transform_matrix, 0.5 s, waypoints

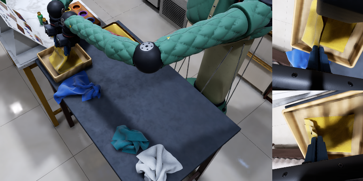R 839 -400 110, 27 12 -96, -96 -10 -28, 2. L 820 -296 125, 29 -5 -96, -95 -12 -28, 2. Base. Camera 992 712 1104, -30 -50 -81, -86 51 0
right matrix: 0.125 -0.956 0.267 0.839 -0.989 -0.097 0.115 -0.400 -0.084 -0.278 -0.957 0.110; gripper: 0.002
left matrix: 0.105 -0.950 0.293 0.820 -0.991 -0.124 -0.048 -0.296 0.082 -0.285 -0.955 0.125; gripper: 0.002
base: 0.000 0.000 0.000

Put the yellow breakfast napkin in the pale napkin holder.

right matrix: 0.129 -0.943 0.307 0.805 -0.988 -0.094 0.125 -0.402 -0.089 -0.320 -0.943 0.082; gripper: 0.004
left matrix: 0.103 -0.939 0.328 0.781 -0.991 -0.124 -0.044 -0.300 0.082 -0.320 -0.944 0.092; gripper: 0.000
